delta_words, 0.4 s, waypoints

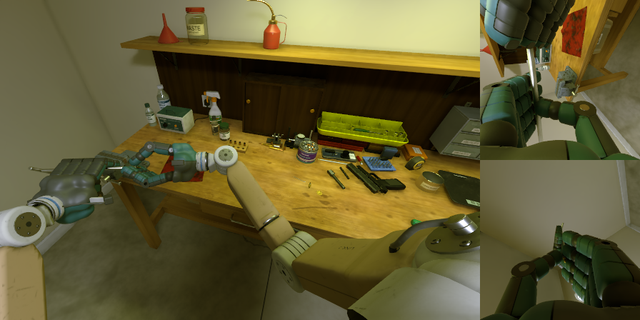R -305 397 447, -100 0 -6, 4 76 -64, 0, tips 0 -9 179, 43 15 184, 14 15 184, -14 15 184, -43 15 184. L -425 446 425, -6 46 89, 2 89 -46, 0, tips 0 -29 148, 43 -48 185, 14 -48 185, -14 -48 185, -43 -48 185. Camera 694, 0 65 76, 100 0 0

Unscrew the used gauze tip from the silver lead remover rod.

R near 6 tipaway 48 tipleft 3 open 3t500485502i500493499m500493499r500493499l500493499 L up 1 away 1 tipaway 0t500495497i500511499m500511499r500511499l500511499
